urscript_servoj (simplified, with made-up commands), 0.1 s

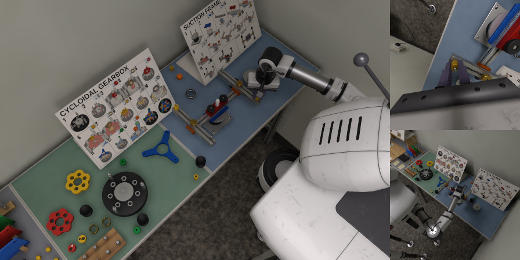R joints 107 97 -83 122 -81 92 65, 523 -290 158, 0 0 -100, 77 64 0, 16. Torso joints 684. Base. Camera 218 385 1227, 31 -33 -89, -71 -71 1
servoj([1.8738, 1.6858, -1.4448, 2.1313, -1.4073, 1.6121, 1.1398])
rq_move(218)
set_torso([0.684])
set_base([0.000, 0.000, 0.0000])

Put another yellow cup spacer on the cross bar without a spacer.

servoj([1.8736, 1.6776, -1.4609, 2.1343, -1.4231, 1.6018, 1.1407])
rq_move(255)
